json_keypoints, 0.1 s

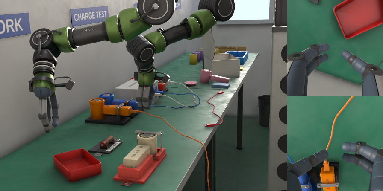R 367 43 871, 2 3 -100, -5 100 3, 24, tips 0 -21 129, 12 21 131, -12 20 131. L 535 409 917, -1 -1 -100, -34 94 0, 24, tips 0 21 146, 12 -20 146, -12 -21 147. Base. Camera -116 1325 1263, 35 -90 -24, -94 -35 -5
{"right": {"points": [363.7, 39.2, 991.3, 367.7, 21.0, 870.8, 365.4, 64.9, 872.1], "thumb": [0.0, -20.8, 129.1], "index": [11.5, 20.5, 131.1], "middle": [-11.5, 20.2, 130.6]}, "left": {"points": [536.4, 409.9, 1036.5, 527.6, 430.0, 916.5, 542.8, 388.2, 916.6], "thumb": [0.0, 21.4, 145.5], "index": [11.5, -19.8, 146.4], "middle": [-11.5, -20.6, 146.5]}, "base": [0.0, 0.0, 0.000]}

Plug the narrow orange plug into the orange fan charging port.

{"right": {"points": [311.2, 70.0, 992.5, 312.5, 52.2, 871.8, 314.4, 95.8, 873.3], "thumb": [0.0, -20.2, 128.5], "index": [11.5, 19.8, 131.1], "middle": [-11.5, 20.7, 130.6]}, "left": {"points": [536.8, 410.5, 1036.1, 528.1, 430.6, 916.1, 543.3, 388.8, 916.2], "thumb": [0.0, 20.6, 145.5], "index": [11.5, -19.3, 147.1], "middle": [-11.5, -20.4, 146.6]}, "base": [-0.1, 0.0, 0.000]}
